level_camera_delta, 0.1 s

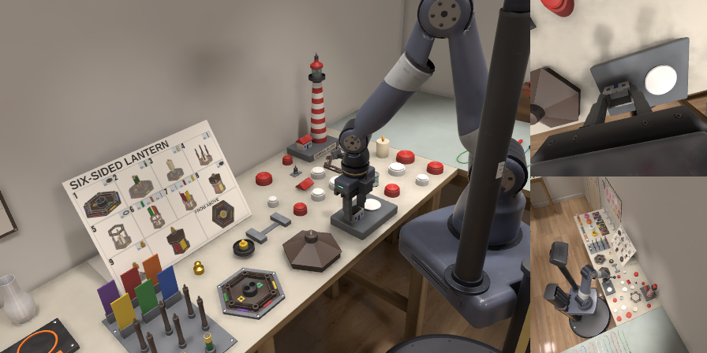R 176 720 978, 0 100 -1, 73 0 68, 43. Base. Camera 772, -4 52 85, 100 8 0

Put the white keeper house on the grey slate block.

R500500500500500500523 B500500500
